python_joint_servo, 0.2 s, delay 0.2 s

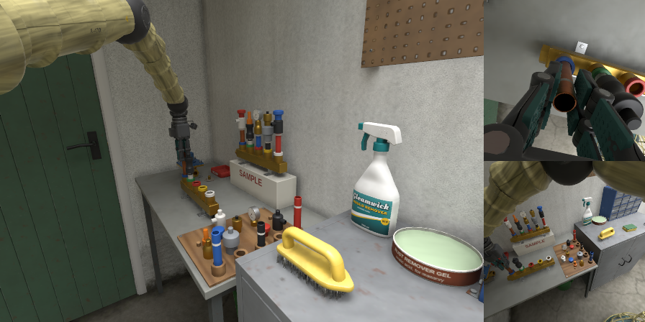R joints 112 -11 10 52 -6 -59 60, 969 6 174, 0 -1 -100, -68 -73 0, 18. Torso joints 727. Camera 16 -543 449, 92 27 -28, 27 -96 -4
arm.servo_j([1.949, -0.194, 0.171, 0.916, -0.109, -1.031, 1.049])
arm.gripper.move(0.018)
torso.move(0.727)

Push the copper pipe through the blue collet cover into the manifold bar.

arm.servo_j([1.896, -0.199, 0.160, 0.888, -0.111, -1.007, 1.049])
arm.gripper.move(0.000)
